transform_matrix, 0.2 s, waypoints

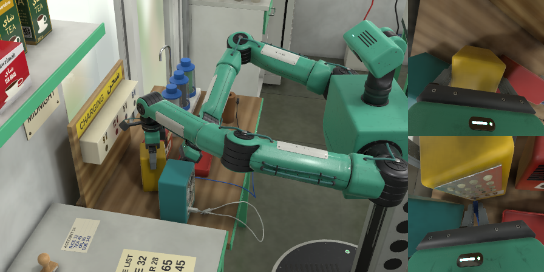R 662 -70 51, 53 29 -80, 13 -96 -26, 11. L 737 -84 121, 3 1 -100, 12 -99 0, 95. Base. Camera 586 1211 1148, -2 -81 -59, -100 2 1
right matrix: 0.840 0.126 0.527 0.662 -0.039 -0.956 0.290 -0.070 0.541 -0.264 -0.799 0.051; gripper: 0.011
left matrix: 0.992 0.118 0.033 0.737 0.118 -0.993 0.008 -0.084 0.034 -0.004 -0.999 0.121; gripper: 0.095
base: 0.000 0.000 0.000

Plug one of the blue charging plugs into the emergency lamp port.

right matrix: 0.841 0.125 0.527 0.667 -0.039 -0.956 0.290 -0.069 0.540 -0.264 -0.799 0.051; gripper: 0.000
left matrix: 0.993 0.119 0.026 0.736 0.119 -0.993 0.011 -0.084 0.027 -0.008 -1.000 0.113; gripper: 0.085
